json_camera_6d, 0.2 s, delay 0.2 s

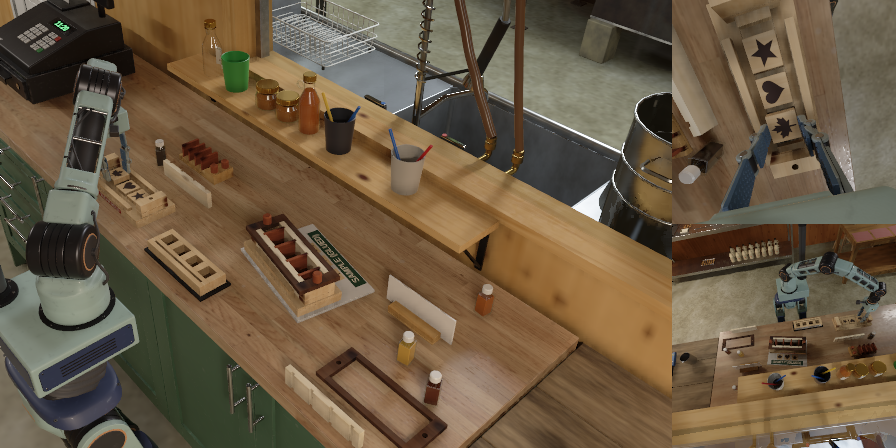R -616 -153 2000, -4 79 61, -73 39 -56, 48. Base. Camera 2103, 4 -79 -61
{"arm": {"position": [-0.616, -0.153, 2.000], "rotation": [0.680, 0.468, -0.565, -0.732, 0.394, -0.555], "gripper": 0.048}, "base": [0.000, 0.000, 0.000]}

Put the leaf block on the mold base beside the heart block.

{"arm": {"position": [-0.617, -0.150, 2.002], "rotation": [0.683, 0.466, -0.562, -0.729, 0.396, -0.558], "gripper": 0.037}, "base": [0.000, 0.000, 0.000]}
